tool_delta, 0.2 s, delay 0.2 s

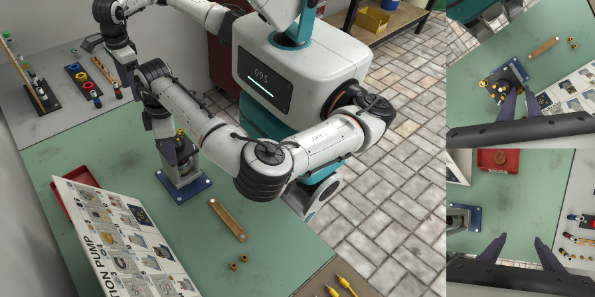R -306 623 784, 0 100 0, -60 0 80, 77. L -147 632 514, 0 100 0, 21 0 -98, 23. Base. Camera 815, -1 76 65, 100 1 0

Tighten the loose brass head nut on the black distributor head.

R500500500 L500501500500500391500 B500500500
